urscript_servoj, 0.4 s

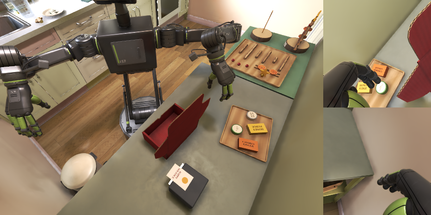R joints 93 61 -54 103 -105 98 -143, 488 -314 1056, 0 0 -100, 100 0 0, 96, tips 15 -12 123, 21 106 124, 4 106 125, -13 107 122, -28 104 102. L joints 107 78 -79 121 73 -97 64, 420 370 1001, -1 -1 -100, -90 -43 1, 67, tips 15 -6 124, 24 -88 125, 6 -88 125, -10 -40 66, -21 -39 60. Torso joints 298. Base. Camera 851 100 1534, -59 4 -81, 13 99 -4
servoj([1.6152, 1.0563, -0.9508, 1.8032, -1.8276, 1.7119, -2.5015]) # right
rq_move(0) # right
set_thumb([0.015, -0.012, 0.123]) # right
set_index([0.021, 0.106, 0.124]) # right
set_middle([0.004, 0.106, 0.125]) # right
set_ring([-0.013, 0.107, 0.122]) # right
set_little([-0.028, 0.104, 0.102]) # right
servoj([1.8696, 1.3550, -1.3810, 2.1114, 1.2793, -1.6990, 1.1146]) # left
rq_move(78) # left
set_thumb([0.015, -0.006, 0.124]) # left
set_index([0.024, -0.088, 0.125]) # left
set_middle([0.006, -0.088, 0.125]) # left
set_ring([-0.010, -0.040, 0.066]) # left
set_little([-0.021, -0.039, 0.060]) # left
set_torso([0.298])
set_base([0.000, 0.000, 0.0000])

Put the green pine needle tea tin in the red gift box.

servoj([1.7098, 1.3894, -1.4611, 1.9469, 1.1053, -1.4951, 1.0853]) # left
rq_move(77) # left
set_middle([0.006, -0.087, 0.125]) # left
set_little([-0.021, -0.038, 0.059]) # left
set_base([0.000, 0.000, 0.0002])
